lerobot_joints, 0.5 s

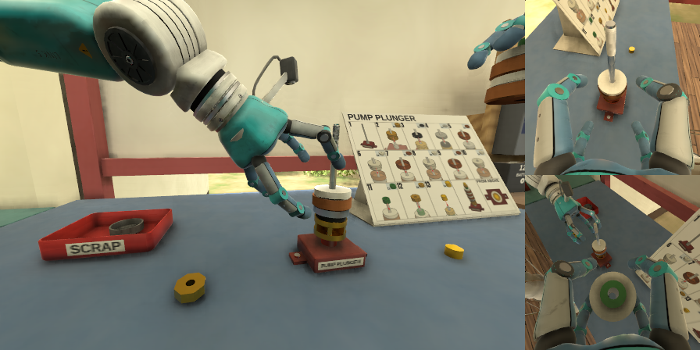R joints 80 96 -54 116 -45 55 -79, 435 -239 266, 27 72 -64, 52 -67 -53, 67, tips 0 -37 123, 37 0 123, 0 43 123, -43 0 123. L joints 95 53 -82 128 -125 42 9, 423 -8 131, 38 -66 -64, -40 -75 53, 88, tips 0 50 124, 52 0 123, 0 -51 123, -52 0 123. Torso joints 332. Base. Head 8 10. Camera 171 13 179, 98 14 -17, 14 -99 0
{"right_j1.pos": 79.5, "right_j2.pos": 95.8, "right_j3.pos": -53.8, "right_j4.pos": 116.3, "right_j5.pos": -44.6, "right_j6.pos": 54.8, "right_j7.pos": -78.6, "right_grip.pos": 53, "right_thumb_x.pos": 0.0, "right_thumb_y.pos": -37.0, "right_thumb_z.pos": 123.1, "right_index_x.pos": 36.7, "right_index_y.pos": 0.0, "right_index_z.pos": 123.2, "right_middle_x.pos": 0.0, "right_middle_y.pos": 43.0, "right_middle_z.pos": 123.5, "right_ring_x.pos": -42.5, "right_ring_y.pos": 0.0, "right_ring_z.pos": 123.5, "left_j1.pos": 95.0, "left_j2.pos": 52.8, "left_j3.pos": -81.7, "left_j4.pos": 128.0, "left_j5.pos": -125.0, "left_j6.pos": 42.0, "left_j7.pos": 9.3, "left_grip.pos": 70, "left_thumb_x.pos": 0.0, "left_thumb_y.pos": 50.0, "left_thumb_z.pos": 123.5, "left_index_x.pos": 51.7, "left_index_y.pos": 0.0, "left_index_z.pos": 123.4, "left_middle_x.pos": 0.0, "left_middle_y.pos": -51.3, "left_middle_z.pos": 123.2, "left_ring_x.pos": -51.9, "left_ring_y.pos": 0.0, "left_ring_z.pos": 123.5, "t1.pos": 331.6, "forward.pos": 0.0, "left.pos": 0.0, "turn_left.pos": 0.0, "pan.pos": 8.0, "tilt.pos": 9.6}

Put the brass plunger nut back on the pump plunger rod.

{"right_j1.pos": 81.0, "right_j2.pos": 93.0, "right_j3.pos": -54.2, "right_j4.pos": 117.3, "right_j5.pos": -48.0, "right_j6.pos": 53.7, "right_j7.pos": -74.3, "right_grip.pos": 41, "right_thumb_x.pos": 0.0, "right_thumb_y.pos": -36.9, "right_thumb_z.pos": 123.1, "right_index_x.pos": 36.6, "right_index_y.pos": 0.0, "right_index_z.pos": 123.3, "right_middle_x.pos": 0.0, "right_middle_y.pos": 2.1, "right_middle_z.pos": 107.5, "right_ring_x.pos": -2.1, "right_ring_y.pos": 0.0, "right_ring_z.pos": 108.0, "left_j1.pos": 98.8, "left_j2.pos": 62.7, "left_j3.pos": -83.6, "left_j4.pos": 135.8, "left_j5.pos": -106.4, "left_j6.pos": 48.5, "left_j7.pos": 8.2, "left_grip.pos": 46, "left_thumb_x.pos": 0.0, "left_thumb_y.pos": 34.6, "left_thumb_z.pos": 123.5, "left_index_x.pos": 34.6, "left_index_y.pos": 0.0, "left_index_z.pos": 123.4, "left_middle_x.pos": 0.0, "left_middle_y.pos": -35.4, "left_middle_z.pos": 123.3, "left_ring_x.pos": -34.7, "left_ring_y.pos": 0.0, "left_ring_z.pos": 123.5, "t1.pos": 331.7, "forward.pos": 0.0, "left.pos": 0.0, "turn_left.pos": 0.0, "pan.pos": 8.0, "tilt.pos": 9.6}
